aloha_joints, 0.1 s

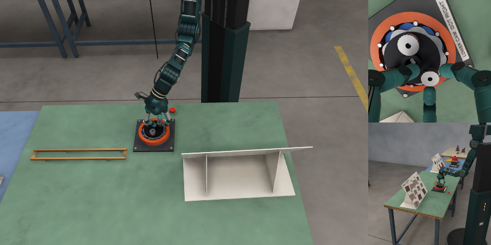R joints -32 11 83 -29 -64 -132, 456 178 880, 0 0 -100, -98 18 0, 31, tips 0 -24 152, 21 12 153, -20 12 152. Torso joints 825. Base. Camera 882 886 1859, -40 -50 -77, -75 66 -4
[-0.557, 0.185, 1.443, -0.501, -1.126, -2.299, 0.21, 0.000, -0.024, 0.152, 0.021, 0.012, 0.153, -0.020, 0.012, 0.152, 0.825, 0.000, 0.000, 0.000]

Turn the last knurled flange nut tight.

[-0.557, 0.182, 1.443, -0.501, -1.123, -2.296, 0.21, 0.000, -0.025, 0.152, 0.021, 0.012, 0.153, -0.020, 0.012, 0.152, 0.825, 0.000, 0.000, 0.000]
